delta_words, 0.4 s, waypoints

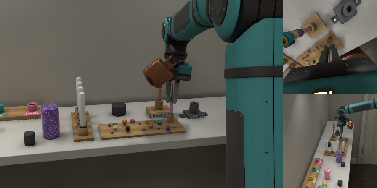R 107 407 1068, -3 100 -2, 98 2 -19, 11. Camera 1256, 1 34 94, 100 -2 0

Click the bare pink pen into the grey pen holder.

R up 5 tipaway 0 close 11
